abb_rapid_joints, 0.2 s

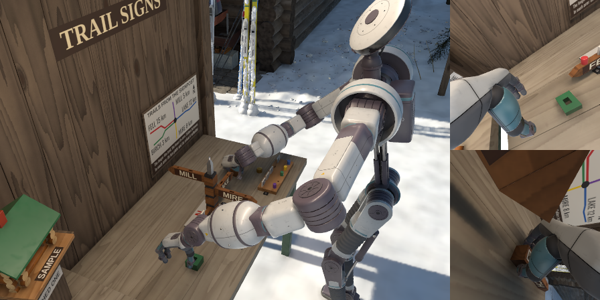R joints 53 18 -77 88 -2 -101 57, 642 -52 29, -5 -57 -82, 100 -8 0, 38, tips 22 28 153, 30 87 154, 6 87 154. L joints 7 88 -27 92 80 -22 9, 543 686 138, 0 1 -100, -100 -1 0, 76, tips 21 -9 153, 30 -106 154, 5 -106 154. Torso joints 552. Base. Camera -112 1559 1347, 38 -74 -56, -90 -43 -3
T_ROB_R: MoveAbsJ [53.2,17.8,-76.5,88.1,-1.5,-100.7,56.9], vmax, fine, tool0;
T_ROB_R: g_MoveTo 38.1;
T_ROB_R: Set_thumb [21.7,28.4,152.8];
T_ROB_R: Set_index [29.9,86.5,154.3];
T_ROB_R: Set_middle [6.1,87.3,154.0];
T_ROB_L: MoveAbsJ [6.7,88.2,-27.4,91.8,80.2,-21.6,8.8], vmax, fine, tool0;
T_ROB_L: g_MoveTo 76.3;
T_ROB_L: Set_thumb [20.8,-9.5,152.9];
T_ROB_L: Set_index [29.9,-106.1,154.4];
T_ROB_L: Set_middle [5.5,-106.2,154.3];
Set_torso [552.0];
Set_base [0.0,0.0,0.0];

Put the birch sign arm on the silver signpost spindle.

T_ROB_R: MoveAbsJ [53.4,18.0,-76.2,89.0,-1.4,-101.4,56.5], vmax, fine, tool0;
T_ROB_R: g_MoveTo 23.0;
T_ROB_R: Set_thumb [24.6,57.9,145.0];
T_ROB_R: Set_index [29.8,66.6,149.3];
T_ROB_R: Set_middle [6.1,76.2,151.0];
T_ROB_L: g_MoveTo 76.5;
T_ROB_L: Set_thumb [20.9,-8.7,152.9];
T_ROB_L: Set_index [29.8,-106.1,154.4];
T_ROB_L: Set_middle [5.5,-106.0,154.3];
Set_base [0.0,0.1,0.0];
